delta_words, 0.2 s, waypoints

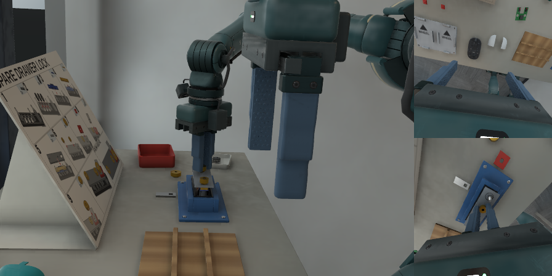R 5 287 912, 0 100 0, 69 0 73, 15. L 58 107 371, 0 100 0, -7 0 100, 110. Base. Camera 360, 1 25 97, 100 -5 0

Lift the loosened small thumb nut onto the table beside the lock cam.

R right 0 ccw 26 close 15 L right 0 B500500500
